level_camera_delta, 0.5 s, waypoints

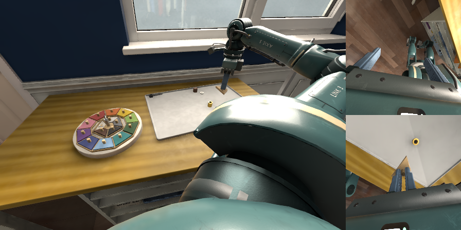R 223 275 527, 0 100 1, 41 -1 91, 10. L -386 21 -179, 0 100 0, 61 0 79, 110. Base. Head -52 40. Camera 444, 0 64 77, 100 0 0

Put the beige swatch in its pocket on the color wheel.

R297500461499518500490 L500500500 B500500500
